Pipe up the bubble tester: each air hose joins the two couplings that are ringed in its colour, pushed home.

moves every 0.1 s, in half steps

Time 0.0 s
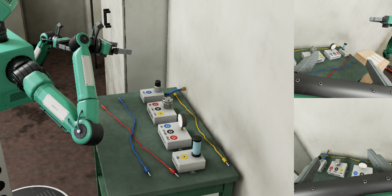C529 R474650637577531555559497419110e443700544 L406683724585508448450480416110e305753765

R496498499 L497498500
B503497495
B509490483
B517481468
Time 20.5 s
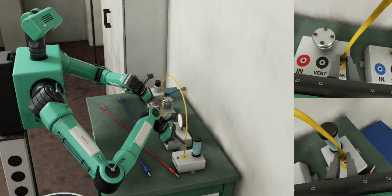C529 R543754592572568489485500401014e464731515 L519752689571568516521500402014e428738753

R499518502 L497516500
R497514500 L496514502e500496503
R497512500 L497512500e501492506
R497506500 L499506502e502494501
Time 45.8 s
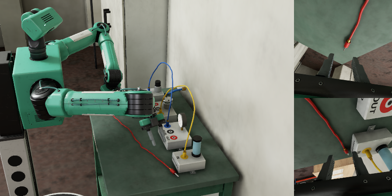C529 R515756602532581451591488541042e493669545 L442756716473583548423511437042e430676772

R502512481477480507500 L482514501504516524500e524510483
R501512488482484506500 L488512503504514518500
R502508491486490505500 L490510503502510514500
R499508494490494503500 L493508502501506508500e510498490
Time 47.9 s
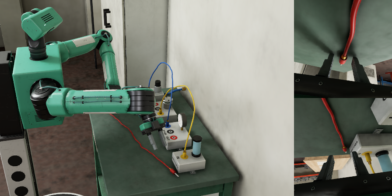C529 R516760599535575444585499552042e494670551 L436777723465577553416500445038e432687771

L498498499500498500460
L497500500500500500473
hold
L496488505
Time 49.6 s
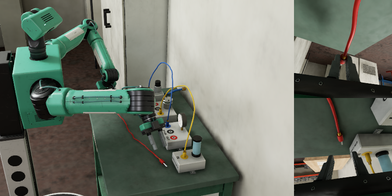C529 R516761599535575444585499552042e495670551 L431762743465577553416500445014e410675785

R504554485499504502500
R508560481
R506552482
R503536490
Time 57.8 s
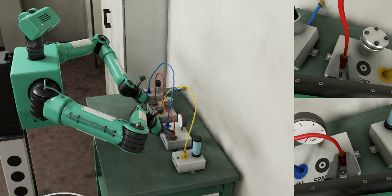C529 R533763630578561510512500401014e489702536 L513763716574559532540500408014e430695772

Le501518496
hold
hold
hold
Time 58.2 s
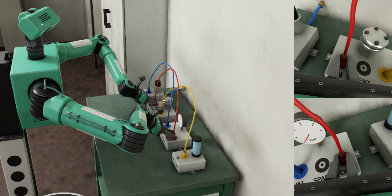C529 R533764630579561510512500401014e489702536 L513763716575558532540500408014e430696772

L496546499
hold
hold
R496530499 L496534499
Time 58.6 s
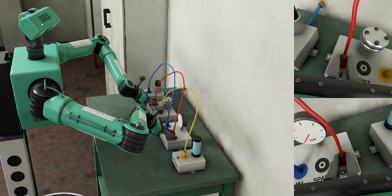C529 R533764630578561510512500401014e489703536 L513763716574559532540500408014e430696772

R496516499 L496518499
R496504499 L496506499
R494494498e503482500 L496496499
R493492499e503484500 L496492499
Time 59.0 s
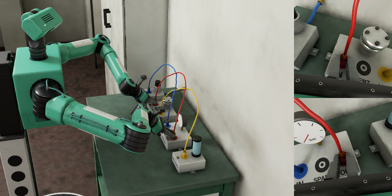C529 R533764630575565510513500401014e489701536 L513763716572563531539500408013e429695773

R493490499e502492501
Re500498500
hold
R496496499 L496496499
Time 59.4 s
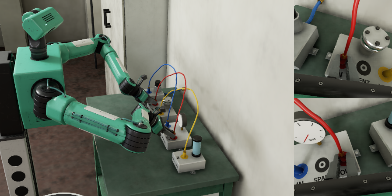C529 R533764630575566510513500401014e489700535 L513763716571563530539500408013e429694773

hold
hold
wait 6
R497498500500500500536 L497498500500500500536
hold
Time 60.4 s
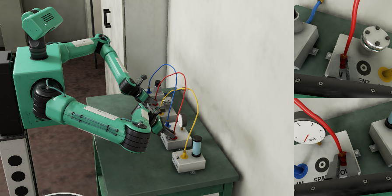C529 R533763630575566510513500401024e489700536 L513763716571563530539500408015e429694773

hold
R498500499
L498500499
hold
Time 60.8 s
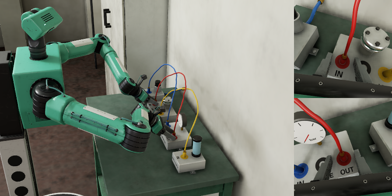C529 R533763630575566510513500401050e489700536 L513763716571563530539500408049e429694773

R492492497 L492492497
R480476497 L481478492
R462458493 L464460487500500503500
R446446488499500504500 L445448485499500504500
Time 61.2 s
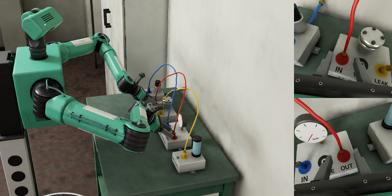C529 R529759629575566510513500401050e489699534 L509758714571564530539500408049e428692774

R434442484499500507500e497468485 L432442483498500506500e483468515
R427442484498500509500 L428442482495500509500e483462515
R425444482498500509500 L425446482496498512500
R426448481498500509500 L424448484496498512500
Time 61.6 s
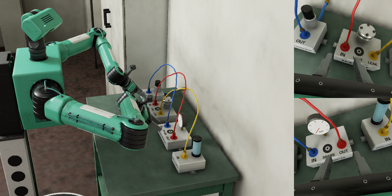C529 R514746626571570510513500401050e488692530 L493746710566569528539500408049e423685778

R429452480497500510500e496470495 L428452485496500512500
R439460483497502510500e500472497 L439462488497500510500
R453470489499502507500e500484497 L453472492497500508500
R469482491499500507500e498490496 L466482494497500508500
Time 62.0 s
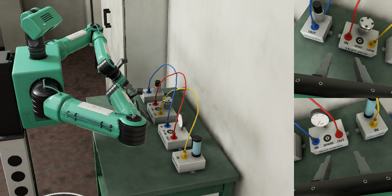C529 R500737622566575508513500401050e487687528 L480737707561575526539500408049e420680780

R479488494 L478488496498500506500
R490494497500500503500
hold
hold
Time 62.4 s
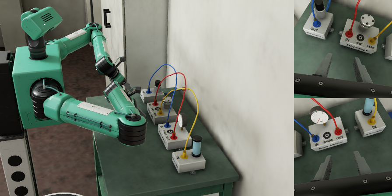C529 R498736621564577508513500401050e487686527 L477736707559576525539500408049e419679780

hold
hold
R497500500
hold
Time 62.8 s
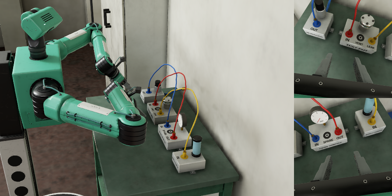C529 R498736621564577508513500401050e487686528 L477736707559576525539500408049e419679780

hold
hold
hold
hold
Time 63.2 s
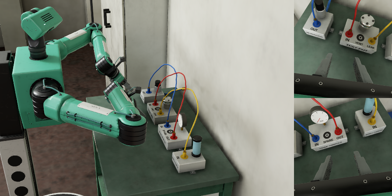C529 R498736621564577508513500401050e487686528 L477736707559576525539500408049e419679780

done
